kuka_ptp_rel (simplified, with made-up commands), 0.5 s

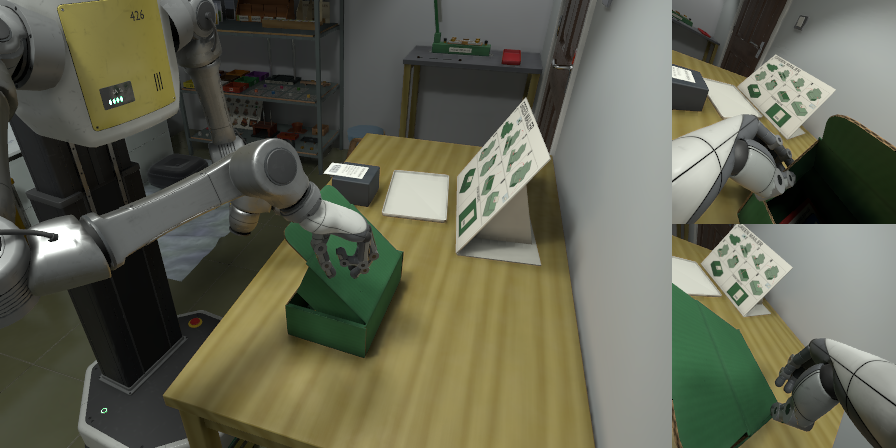R joints 48 46 -59 116 41 -64 43, 621 -86 932, 0 3 -100, 82 58 1, 22, tips 15 31 134, 25 70 135, 7 69 135, -11 44 71. L joints -2 13 -47 105 -60 -72 154, 538 122 862, 86 -29 -41, -32 -95 0, 1, tips 17 -41 133, 26 -58 135, 7 -57 135, -11 -47 60. Torso joints 768. Base. Camera 875 -633 1403, -37 76 -54, 90 44 0

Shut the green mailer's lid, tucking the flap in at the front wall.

R: PTP_REL {A1 12.92, A2 -9.65, A3 -4.67, A4 -17.32, A5 32.24, A6 5.39, A7 -36.89}
R: GRIP(21.8)
L: PTP_REL {A1 -0.04, A2 0.01, A3 -0.02, A4 0.07, A5 -0.04, A6 -0.02, A7 -0.01}
L: GRIP(0.0)
L: SET_middle({middle_x -1.0, middle_y -0.6, middle_z 0.4})
